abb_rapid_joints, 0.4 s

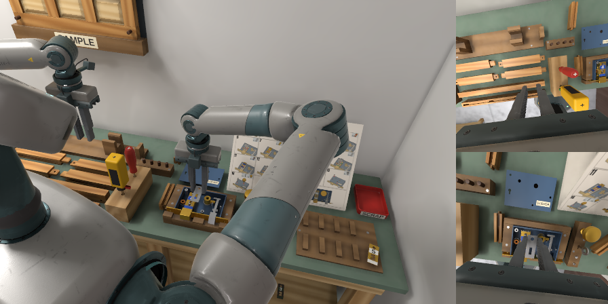R joints 102 9 -110 102 99 -70 73, 528 40 94, -1 -1 -100, 28 -96 0, 26. L joints 130 72 -117 129 -74 92 71, 426 386 231, -1 0 -100, 28 -96 0, 24. Torso joints 688. Base. Camera -41 -332 805, 69 34 -64, 47 -88 5
T_ROB_R: MoveAbsJ [102.4,9.3,-110.1,102.4,98.8,-70.3,73.0], vmax, fine, tool0;
T_ROB_R: g_MoveTo 25.7;
T_ROB_L: MoveAbsJ [129.9,72.3,-117.0,129.1,-73.8,91.7,70.5], vmax, fine, tool0;
T_ROB_L: g_MoveTo 24.5;
Set_torso [688.4];
Set_base [0.0,0.0,0.0];

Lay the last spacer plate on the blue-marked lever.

T_ROB_R: MoveAbsJ [100.5,6.8,-110.4,101.5,97.1,-69.3,75.1], vmax, fine, tool0;
T_ROB_R: g_MoveTo 21.5;
T_ROB_L: MoveAbsJ [129.9,72.2,-117.0,129.1,-73.8,91.7,70.6], vmax, fine, tool0;
Set_base [0.2,0.0,0.0];
